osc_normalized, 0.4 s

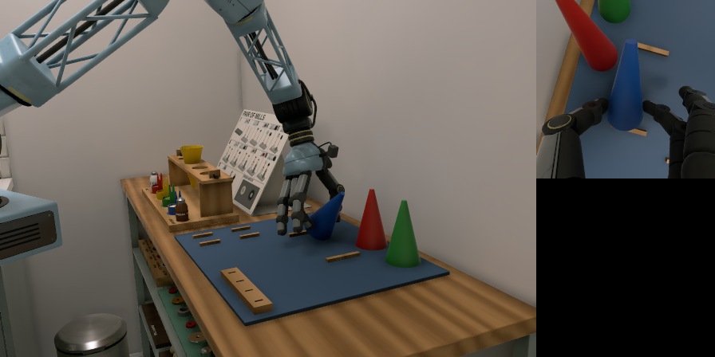R 700 -321 63, -10 -33 -94, -96 29 0, 55, tips 0 -40 176, 30 96 176, 0 38 178, -30 96 176. Base. Camera -261 -901 411, 78 59 -22, 60 -80 -4

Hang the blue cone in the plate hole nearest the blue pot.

[-0.102, 0.001, 0.004, 0.547, -0.198, -0.162, 0.48, 0.000, 0.000, 0.000, 0.000, 0.000, 0.000, 0.000, 0.000, 0.000, 0.000, 0.000, 0.000, 0.000, 0.000, 0.000]
